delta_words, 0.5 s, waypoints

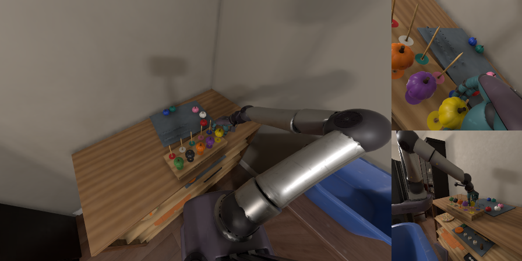R 147 630 510, -1 100 0, -82 0 57, 48, tips 15 15 124, 24 79 125, 6 78 125, -10 42 56, -22 42 51. Base. Head -8 50. Camera 759, 0 77 64, 100 0 0

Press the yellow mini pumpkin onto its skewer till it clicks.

R down 23 tipaway 0 close 15t501518497i499491499m500491498r500500501l501499501
